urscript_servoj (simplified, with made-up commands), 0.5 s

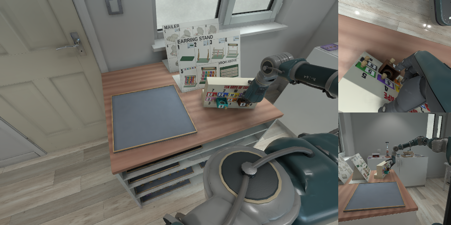R joints 75 127 -95 93 -88 57 20, 163 -732 954, 49 -64 -59, -36 47 -80, 57, tips 15 -2 125, 15 95 127, 7 44 75, -10 40 66, -21 39 60. Torso joints 701. Base. Head -50 48. Camera 100 -67 1421, 43 -51 -74, -77 -64 0
servoj([1.3159, 2.2110, -1.6533, 1.6219, -1.5306, 1.0017, 0.3448])
rq_move(103)
set_thumb([0.015, -0.002, 0.125])
set_index([0.015, 0.095, 0.127])
set_middle([0.007, 0.044, 0.075])
set_ring([-0.010, 0.040, 0.066])
set_little([-0.021, 0.039, 0.060])
set_torso([0.701])
set_base([0.000, 0.000, 0.0000])
set_head([-0.8720, 0.8330])

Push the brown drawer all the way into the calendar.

servoj([1.3089, 2.1969, -1.6366, 1.5980, -1.5078, 1.0372, 0.3280])
rq_move(106)
set_thumb([0.015, 0.001, 0.126])
set_index([0.015, 0.094, 0.127])
set_middle([0.007, 0.044, 0.074])
set_ring([-0.010, 0.040, 0.065])
set_little([-0.021, 0.039, 0.059])
set_base([0.000, 0.000, 0.0004])
